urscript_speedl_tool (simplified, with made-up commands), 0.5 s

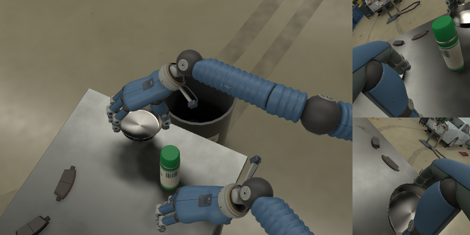R -100 1549 877, -8 99 -9, -99 -9 -10, 138, tips 34 -11 197, 38 153 198, 6 153 200, -24 145 193. L 78 1488 531, 0 100 0, 99 0 -12, 154, tips 26 17 196, 37 -167 199, 7 -168 200, -22 -169 194. Camera 2553, 1 86 50, 100 -2 0

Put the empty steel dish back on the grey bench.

right: speedl(in_tool([0.138, 0.041, 0.089, 0.15, -0.11, -0.17]), a=5)
right: rq_move(50)
right: set_thumb([0.000, 0.000, 0.000])
right: set_index([0.000, 0.000, 0.000])
right: set_middle([0.000, 0.000, 0.000])
right: set_ring([0.000, 0.000, 0.000])
left: speedl(in_tool([-0.001, 0.000, 0.000, 0.00, 0.00, 0.00]), a=5)
left: rq_move(0)
left: set_thumb([0.000, 0.000, 0.000])
left: set_index([0.000, 0.000, 0.000])
left: set_middle([0.000, 0.000, 0.000])
left: set_ring([0.000, 0.000, 0.000])
